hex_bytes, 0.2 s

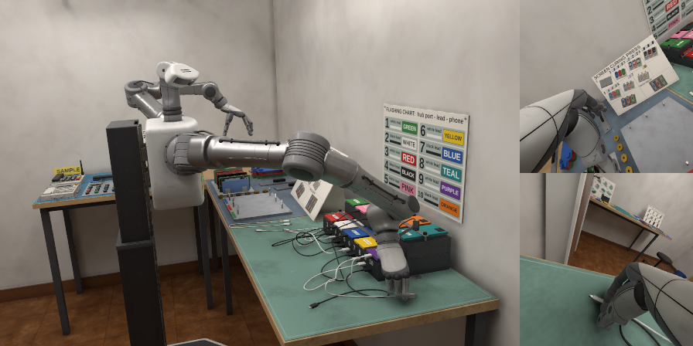R 356 631 1055, 14 99 0, -16 2 -99, 0, tips 18 43 122, 19 60 123, 7 47 73, -11 43 65. L -120 300 1986, 0 100 0, -97 0 -24, 104, tips 9 10 133, 25 -112 135, 6 -113 135, -11 -113 131. Base. Camera 633, -1 24 97, 100 5 0

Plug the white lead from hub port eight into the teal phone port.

80A7FB7CA800800800FFF80D8007FF8008008008018007EE8008087ED800800800800800800000800800800800800800800800800800800800800800800
